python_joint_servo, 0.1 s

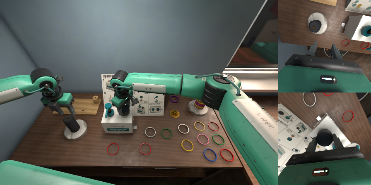R joints 83 -6 -98 78 -96 82 -162, 525 174 200, 0 0 -100, -91 41 0, 55. L joints 63 86 -72 126 -97 85 49, 416 430 250, 0 0 -100, 15 -99 0, 51. Torso joints 736. Base. Camera 135 19 749, 69 13 -71, 18 -98 0
right.servo_j([1.450, -0.097, -1.703, 1.358, -1.670, 1.423, -2.825])
right.gripper.move(0.055)
left.servo_j([1.104, 1.493, -1.249, 2.191, -1.689, 1.477, 0.849])
left.gripper.move(0.051)
torso.move(0.736)
base.move(0.000, 0.000, 0.000)

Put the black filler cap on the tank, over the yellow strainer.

right.servo_j([1.437, -0.099, -1.714, 1.353, -1.679, 1.411, -2.817])
right.gripper.move(0.052)
